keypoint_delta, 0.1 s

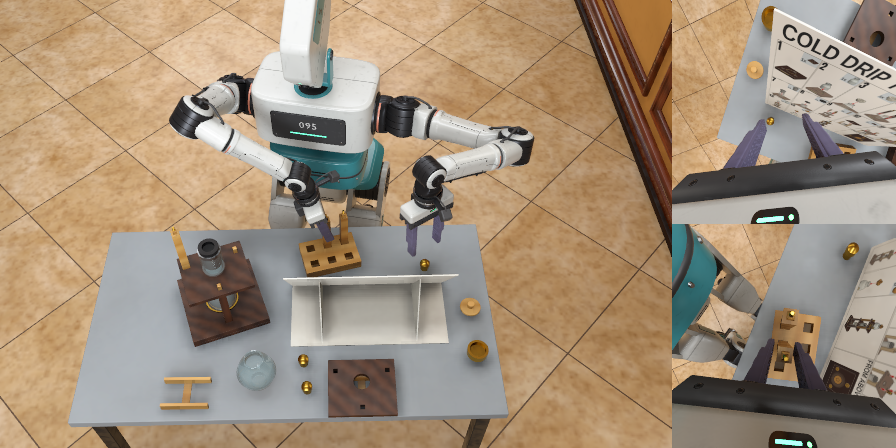R -59 1561 1198, 26 96 6, 25 0 -97, 36. L 196 1437 1058, 3 100 -5, -84 0 -54, 67. Base. Camera 1655, -2 79 62, 100 2 0

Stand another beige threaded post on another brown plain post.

R500510501501500498500500498 L500500500 B500500500
